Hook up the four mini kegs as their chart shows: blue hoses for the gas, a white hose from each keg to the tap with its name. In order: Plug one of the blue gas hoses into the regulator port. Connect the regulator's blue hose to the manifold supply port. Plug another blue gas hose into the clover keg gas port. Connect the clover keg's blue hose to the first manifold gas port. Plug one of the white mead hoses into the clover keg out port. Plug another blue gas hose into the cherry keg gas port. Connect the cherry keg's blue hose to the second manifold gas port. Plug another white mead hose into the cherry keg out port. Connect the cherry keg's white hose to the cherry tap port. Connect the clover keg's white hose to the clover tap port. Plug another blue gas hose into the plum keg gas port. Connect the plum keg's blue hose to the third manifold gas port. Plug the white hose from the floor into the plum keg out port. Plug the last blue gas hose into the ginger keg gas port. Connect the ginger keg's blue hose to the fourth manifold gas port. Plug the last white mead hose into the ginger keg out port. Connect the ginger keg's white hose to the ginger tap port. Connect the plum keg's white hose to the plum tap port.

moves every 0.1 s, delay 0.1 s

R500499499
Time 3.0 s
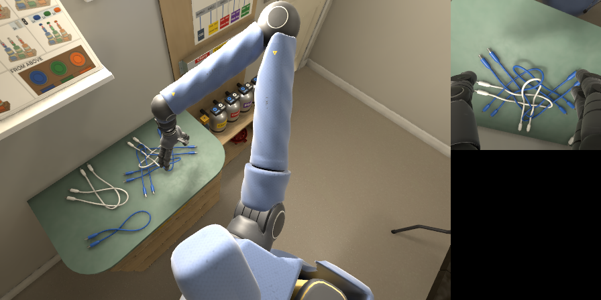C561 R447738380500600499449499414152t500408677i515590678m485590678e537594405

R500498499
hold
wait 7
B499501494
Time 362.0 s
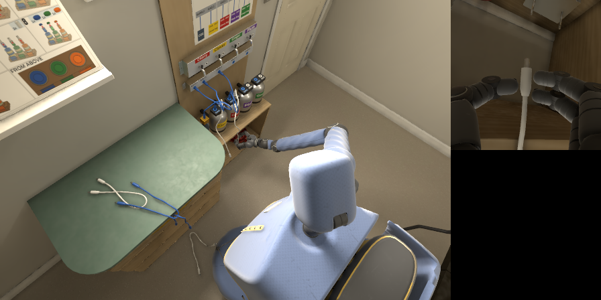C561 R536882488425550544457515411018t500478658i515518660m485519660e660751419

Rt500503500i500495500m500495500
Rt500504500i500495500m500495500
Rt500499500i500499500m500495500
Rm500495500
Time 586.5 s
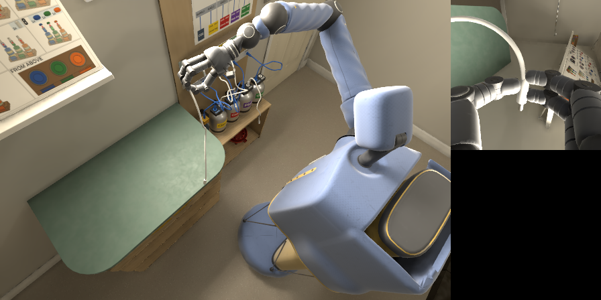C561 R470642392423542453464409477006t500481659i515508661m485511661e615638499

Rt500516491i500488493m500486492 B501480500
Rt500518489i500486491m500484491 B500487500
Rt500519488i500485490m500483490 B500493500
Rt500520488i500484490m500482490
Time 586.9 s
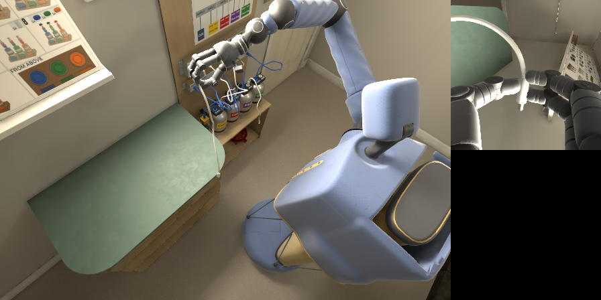C561 R477642398423542452464409477006t500481660i515508661m485511661e621638505

hold
hold
hold
hold
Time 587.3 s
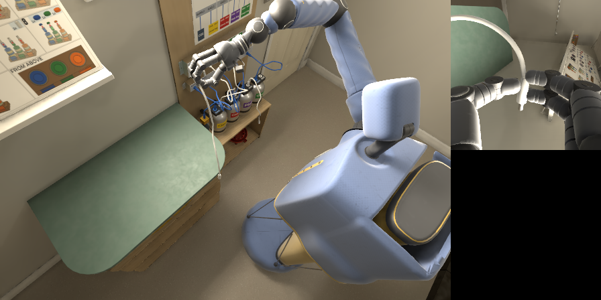C561 R477642398423542453464409477006t500481660i515508661m485511661e622639506

R500499498t500519489i500486491m500483491
Rt500519488i500485491m500483490
Rt500516491i500488493m500485492
Rt500515491m500486492
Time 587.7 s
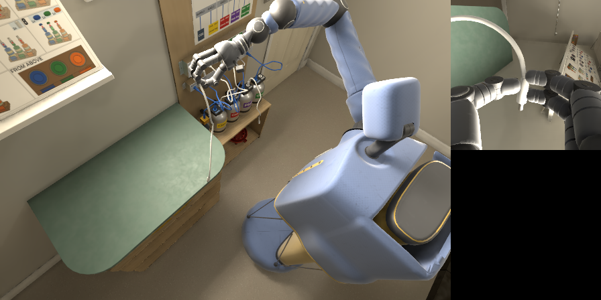C561 R477642398423542453464409477006t500481660i515508661m485511661e622639506

hold
Rt500516491
hold
Rt500518489i500486491m500484491
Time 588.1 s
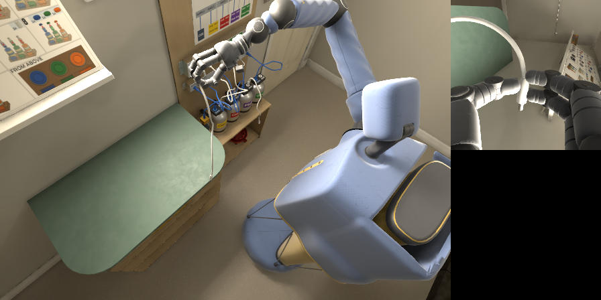C561 R477642398423542453464409477006t500481660i515508661m485511661e622639506

R500499498
R502499500t500517490i500487492m500485492
R505499502t500515492i500489493m500487493
R511499506t500513493i500490494
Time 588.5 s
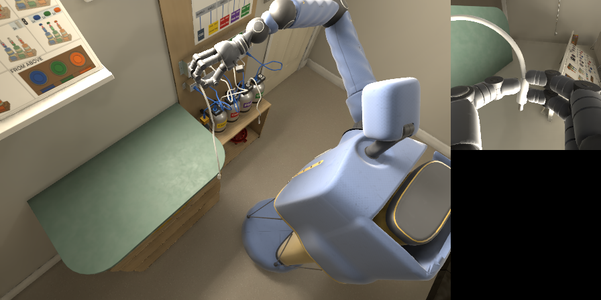C561 R477642398423542453464409477006t500481660i515508661m485511661e622639506

R516500510500500501500m500488494
R522503514499500502500t500512494i500491495m500489495
R527506518498500504500e542525511
R533510523496501506500t500511494i500492495e554535512
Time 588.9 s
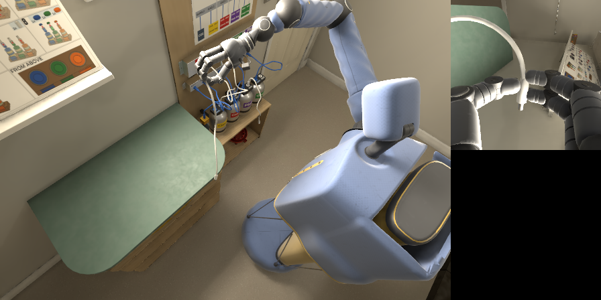C561 R485643404422540453466408478007t500481660i515508661m485511662e635645509

R538512527495501508500m500490494e564545511
R542514530495501509500e572549507
R545513533495501509500m500490495e579548501
R546513534495500509500e584546495
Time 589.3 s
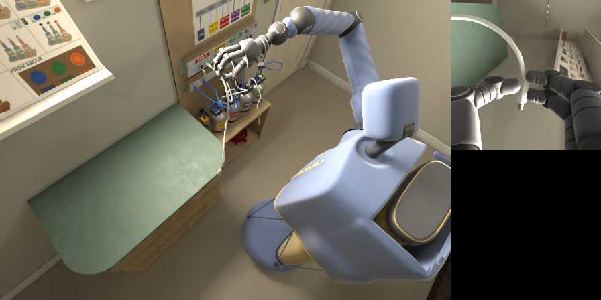C561 R501648417417528452477404485007t500480660i515509661m485511662e663662513

R547513534496500509500
R548513534496500509500
R548513535495501508500
R548513536495501509500e584523468
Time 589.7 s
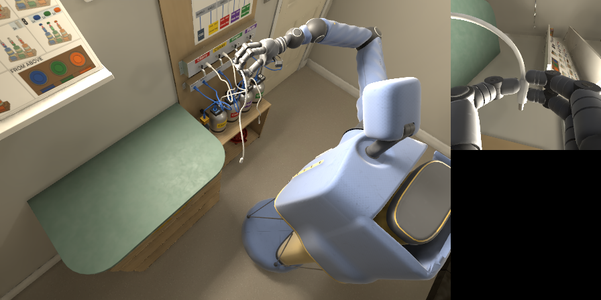C561 R520653433413514452488401491007t500480660i515508661m485511662e697677507

R549513537495500509500
R550513537495500509500
R552513539495500509500
R554514541495500510500
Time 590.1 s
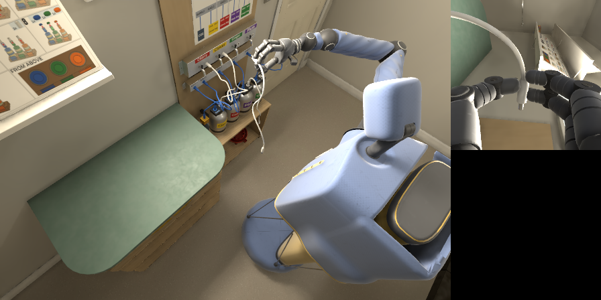C561 R538658447412502453499400498007t500480660i515508661m485511662e721681496

R555514542495500511500
R555515542495500511500
R555515542494500510500
R555515542494500510500
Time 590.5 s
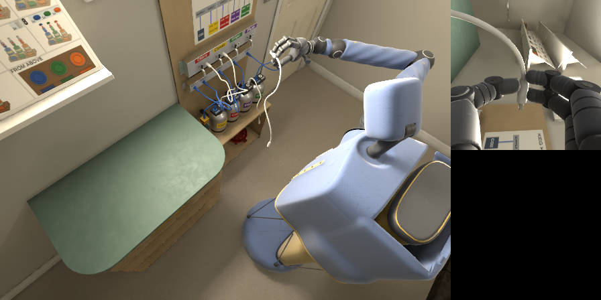C561 R560664465412487454513401505007t500480660i515508661m485511662e746678478

R554514542495500511500
R553514541495500511500
R551516541494500510500
R549517540494500508500
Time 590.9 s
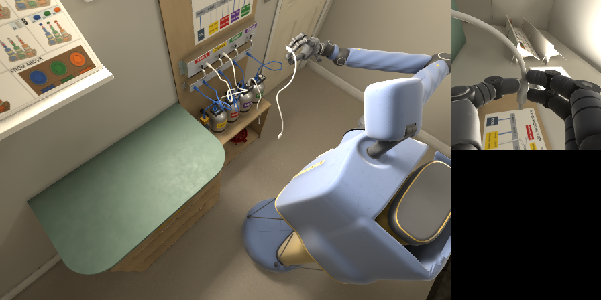C561 R583669484415471457526404512007t500480660i515508661m485511662e757672467

R547522539494500503500e504502494
R545528539494500496500e506500492
R544534539494499488500e508495490
R542540538494499482500e509491489
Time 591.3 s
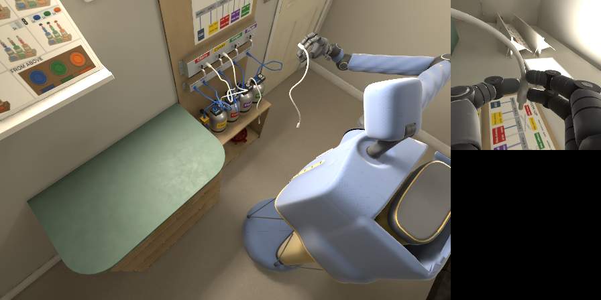C561 R605681504414467460526406520007t500480660i515508661m485511662e762670461

R539542537493500478500e509489486
R537543537493501476500
R536542536493502476500
R535542536493504476500
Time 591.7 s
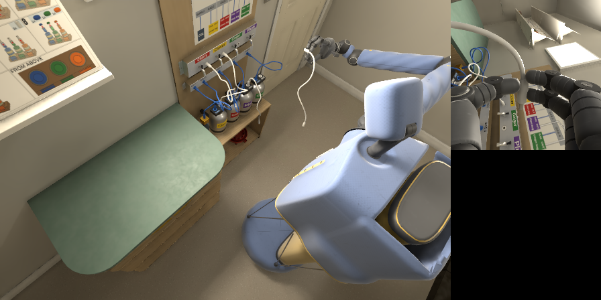C561 R620699520408491462497404529007t500480660i515508661m485511662e765664457

R534542535493505476500
R533540533494506477500
R532539532494508478500
R531538531495509478500
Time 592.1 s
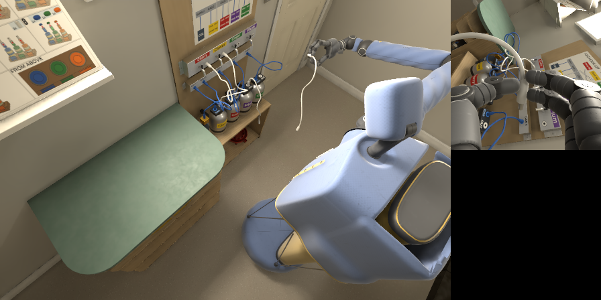C561 R632716534407514467473411538007t500480660i515508661m485511662e765659456

R531539532495510478500
R532541533495511479500
R533542534495513479500
R533543534496514479500
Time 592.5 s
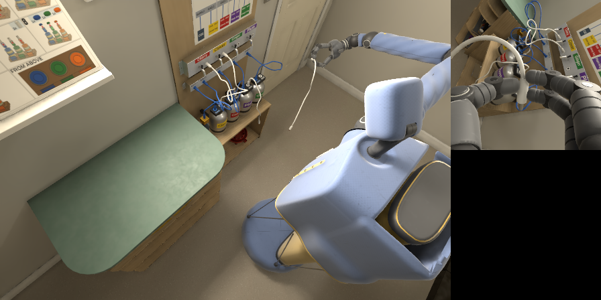C561 R645734549411539478455425549007t500480660i515508661m485511662e762654459

R531543532496515480500
R526543529497517481500
R519543524498518482500
R511541519498518484500
